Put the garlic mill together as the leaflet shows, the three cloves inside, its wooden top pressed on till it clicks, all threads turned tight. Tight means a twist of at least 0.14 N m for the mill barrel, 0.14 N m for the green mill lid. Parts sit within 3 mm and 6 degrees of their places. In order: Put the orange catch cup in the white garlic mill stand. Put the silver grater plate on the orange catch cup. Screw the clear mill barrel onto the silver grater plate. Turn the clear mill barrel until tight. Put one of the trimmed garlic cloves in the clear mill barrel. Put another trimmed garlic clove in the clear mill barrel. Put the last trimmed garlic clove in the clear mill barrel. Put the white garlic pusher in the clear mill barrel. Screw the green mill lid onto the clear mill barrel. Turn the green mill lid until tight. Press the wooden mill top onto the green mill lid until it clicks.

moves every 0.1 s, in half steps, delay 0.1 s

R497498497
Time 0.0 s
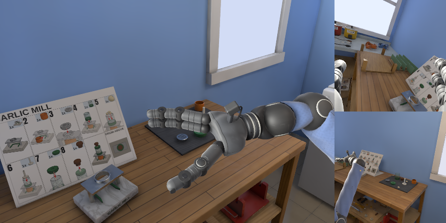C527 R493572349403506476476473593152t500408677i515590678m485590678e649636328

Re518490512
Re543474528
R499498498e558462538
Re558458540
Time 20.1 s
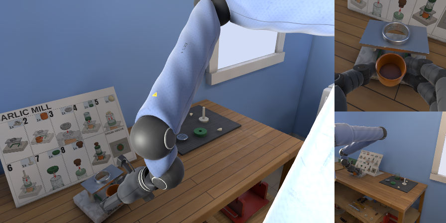C527 R453631374440567543558500582045t500466676i515534678m485533678e532509425

Rt500498500i500502500m500502500
Rt500497500i500504500m500504500
R499500498t500496500i500505500m500505500
Rt500493500i500506500m500507500
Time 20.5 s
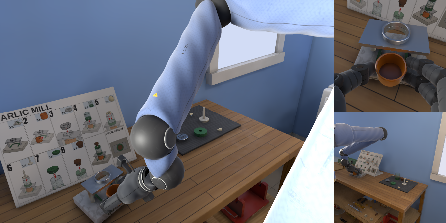C527 R453631375440567543558500582052t500463677i515537678m485536678e532510425

Rm500507500
Rm500506500
Rm500503500
Rm500500501
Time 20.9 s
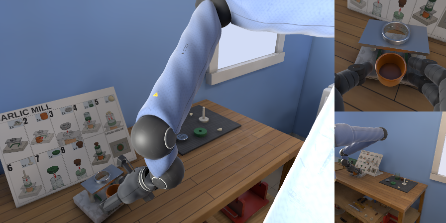C527 R453631375440567543558500582063t500457676i515541678m485543678e533510425

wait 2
R509498494m500499500
R520500488502500499500
R536498486505502497500
R545496490509502494500m500499500
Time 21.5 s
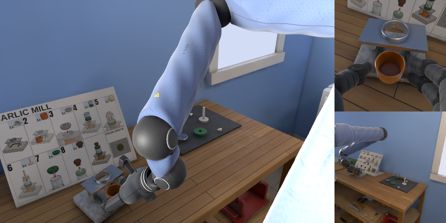C527 R458631373440567544558498582062t500457676i515541678m485542678e530510423

R548494500513502488500e450468453
R544494511517502487500e446460446
R525492522515504488500m500501500e465470464
R503496528510504491500
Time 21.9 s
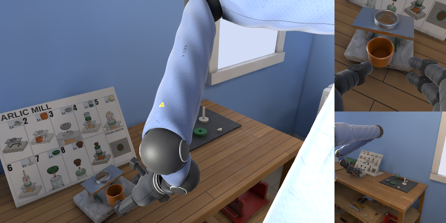C527 R466631374445567549557487581062t500457676i515541678m485542678e522504415

R480496534
R466498536
R463496533502500499500
R467496525
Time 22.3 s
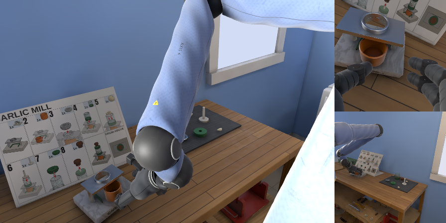C527 R461630382448567553558483579064t500456677i515541678m485542678e526503419

R477496516
R486498510
R494498502
hold
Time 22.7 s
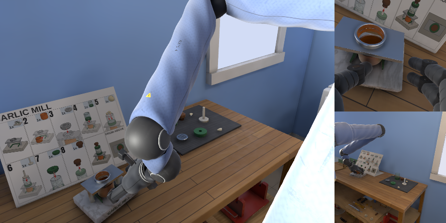C527 R457630386448567553558483580063t500456677i515541678m485542678e528503421

hold
hold
R507486494i500501500
R513472488
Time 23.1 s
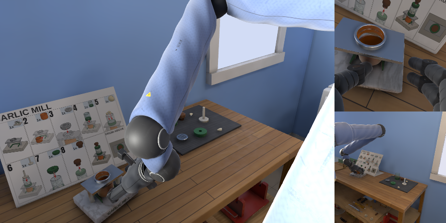C527 R458628385447567553558483580063t500456677i515542678m485542678e528503421

R518456489e503456497
R522448498498498501500e515438502
R529448517496496501500
R540454539492494502500
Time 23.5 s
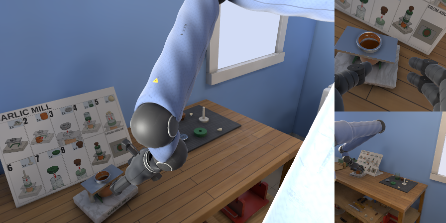C527 R463619387446568550556485581063t500456677i515542678m485542678e532491422

R546462556493492504500
R551474565495492503500
R549484568496492501500
R553490575498492499500e673498582
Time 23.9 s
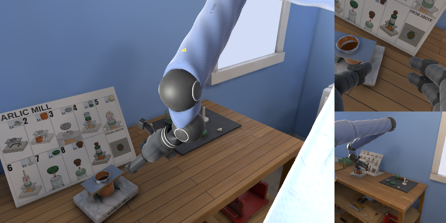C527 R472614399443568545553488584063t500456677i515542678m485542678e560488440

R561494587501492496500
R569498595504492493500
R573504601506494490500
R571510603506494490500e660506533
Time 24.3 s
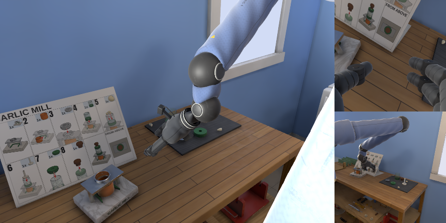C527 R488614421445570545548483586063t500456677i515542678m485542678e593487451

R571516601506494490500e651508523
R568518600502494491500e649514516
R568524600497492490500e653516508
R564526592492490492500e641520501
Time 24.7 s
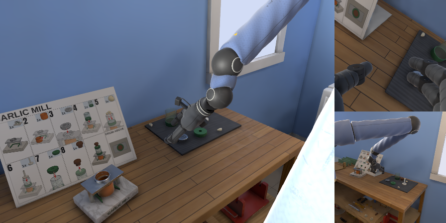C527 R501619441447573543543479588063t500456677i515542678m485542678e623488454

R557526580490490494500e621518496
R544522563489492497500e592514494
R531518546491494496500
R517510526493496498500
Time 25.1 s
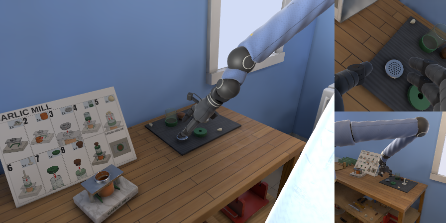C527 R511624455447578534537484592063t500456677i515542678m485543678e642490453

hold
hold
hold
hold
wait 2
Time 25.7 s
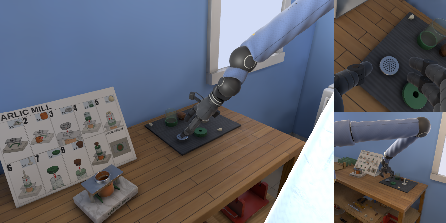C527 R512625456447578533536486592063t500456677i515542678m485543678e644491452

R497498497
hold
hold
hold
R491506505500498500500
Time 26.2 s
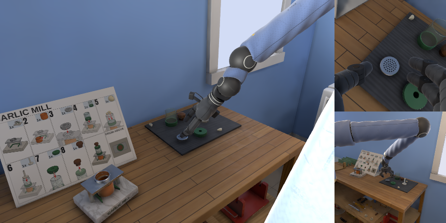C527 R512625456447578533536486592063t500456677i515542678m485543678e643491452

R482514509
R480518512
R484518509
R486532508
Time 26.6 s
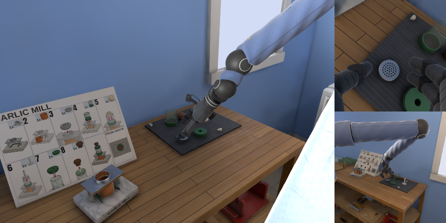C527 R508629459447579532535486593063t500456677i515542678m485543678e640494453

R487544506
R490538503
R494522500
hold
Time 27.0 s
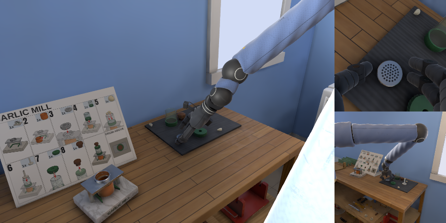C527 R506637460447579532535486593063t500457676i515542678m485543678e637500455

hold
R499498498501500498500t500499500
hold
hold
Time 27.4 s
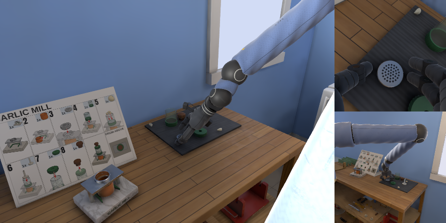C527 R506637460448579532535485593063t500457676i515542678m485543678e636500455

R499500498500500500500t500504500i500496500m500496500
Rt500512500i500488500m500488500
Rm500488500
Rt500503500i500499500m500498500
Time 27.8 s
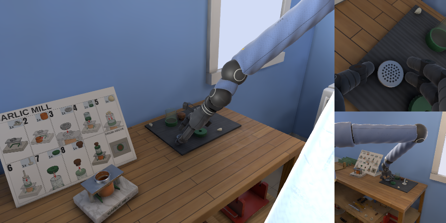C527 R506637460447579532535486593044t500466676i515532678m485533678e636500455

Rt500503499i500498499m500497499
Rt500506498i500496499m500494498
Rt500512497i500490498m500489498
R499496498
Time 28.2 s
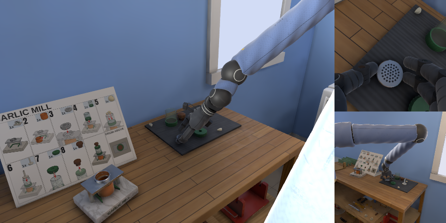C527 R506637460448579532535486593041t500468675i515530677m485533678e636500455

Ri500494499m500490498e502496499
R499492498t500509498i500496499m500487497
R499486496i500497500
R499476498m500486497
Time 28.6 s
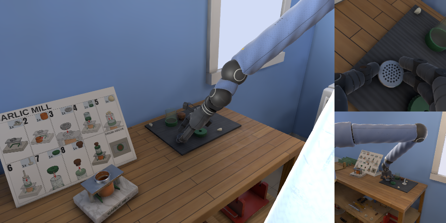C527 R506636460448579532535486593036t500470675i515523676m485534678e636499455

R499472498t500509498
R497474497
R497482497
hold
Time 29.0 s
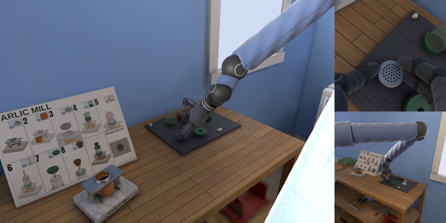C527 R506631460448579532535486593036t500470676i515522676m485534678e637496454

Rt500510498i500499500m500485497
hold
hold
R498488494t500508498m500487497
R497478490t500507498i500501500m500488497
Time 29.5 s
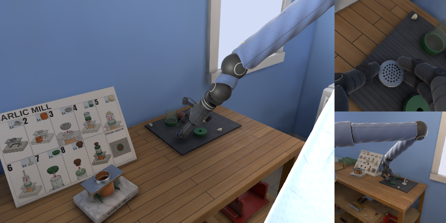C527 R506631460448579532535486593035t500470676i515521676m485534679e637495454

R488466480500498500500t500505499i500502501m500489498
R477458463i500503501
R462450436500496500500t500505499m500490498e462464498
R449446412500494500500t500505499e441462497
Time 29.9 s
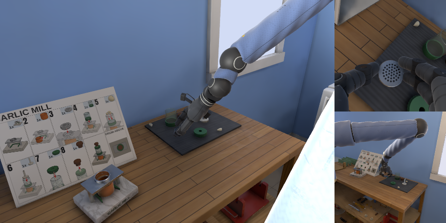C527 R500621450446579531533486593037t500469677i515524677m485534679e633490454

R440448400501494498500t500504499i500502500e420464497
R438456394499494498500m500491498e414468494
R436462393500492500500e409470491
R440468392500492500500m500490497e406474488
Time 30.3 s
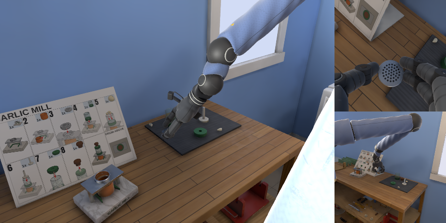C527 R489614431446579529529486595038t500469677i515525677m485534679e614482452

R438472392500492500500t500506498i500499500m500489497e398480484
R437478391500492500500t500507498i500498500e390482478
R435482389500494500500t500509497i500497499m500489497
R434486387500494500500m500488497
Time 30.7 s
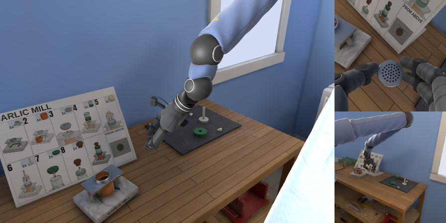C527 R476610409444579526524486596037t500469677i515524677m485533678e590477448

R436492387500492500500
R440498392500492500500e388500460
R445504405500494500500t500509498i500499500m500487497
R453504417500494500500
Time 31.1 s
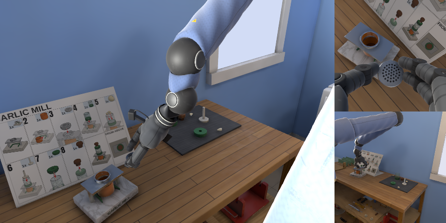C527 R462610385443579523519486597036t500469676i515523676m485533678e565476439

R467506439
R476502459
R488500478500498500500t500508498m500488498
Ri500501501m500489498
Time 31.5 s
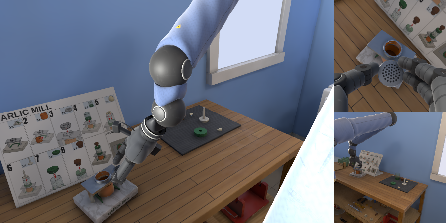C527 R457611378443579522517485597036t500469676i515522676m485533678e555478434

Rt500507498
Rt500506498i500501500
Ri500501500m500490498
Rt500505499
R492498500m500489497
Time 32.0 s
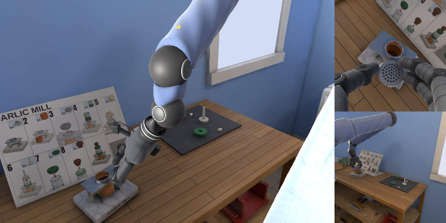C527 R458611377442579521517486598037t500469676i515523676m485534679e555478435

R480500503502500499500t500507498m500488497
R465502509
R450504515502500499500t500508498
R445506517502500501500
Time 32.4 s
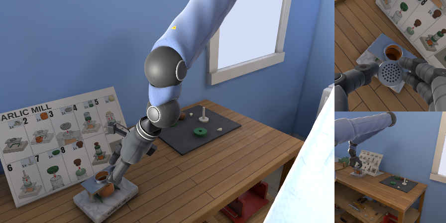C527 R451611380443579522517485597037t500469676i515524677m485533679e553479434

R446510517504500501500
R460512513e481512493
R475512507
R487512499
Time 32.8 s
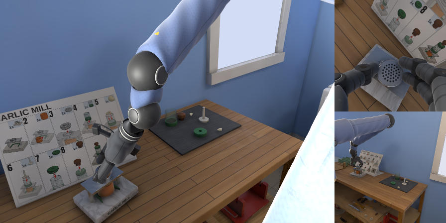C527 R443614383443579523517483597037t500469676i515524677m485533679e549482432

R496512499
R499510498
R501508498
R499506498
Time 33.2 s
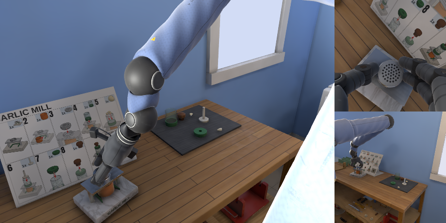C527 R442617383442578524517483597037t500469676i515524677m485533678e548484432

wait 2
Rt500504499m500494499
Rt500501500m500499500
Rt500498500i500502500m500501500
Rt500497500i500503500m500503500
Rt500496500i500505500m500504500
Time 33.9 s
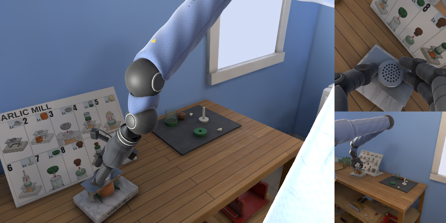C527 R442617383442578524517483597040t500467677i515525677m485535679e548484432

Rt500492500i500512501m500508500
Rt500492500i500513501m500506499
Ri500511501m500503499
hold
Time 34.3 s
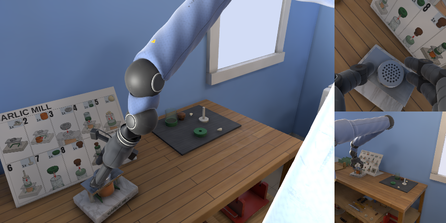C527 R442617383442578524517483597058t500459676i515538678m485541678e548484432

Rt500498500m500499500
R501492498t500491500i500508500m500506500
R505480497t500490500
R512468505501502502500t500493500
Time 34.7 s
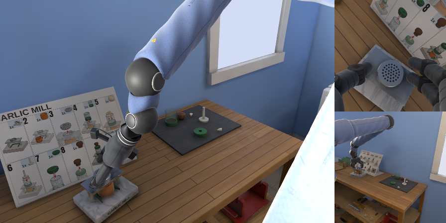C527 R442616383442578523517483597069t500452677i515544678m485545678e549483432

R521464517503504505500t500499500
R535462544505508509500
R551462575508512514500
R561466597509516516500
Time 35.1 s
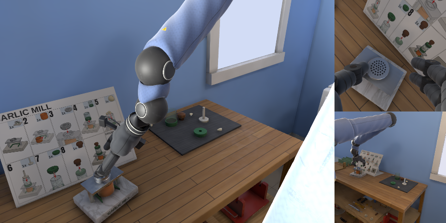C527 R451607396438572531525481595073t500451677i515546678m485547678e560478437

R567472604508516514500e603496545
R565478605505518511500e602494539
R564482605504518507500e598492532
R561488604505518503500
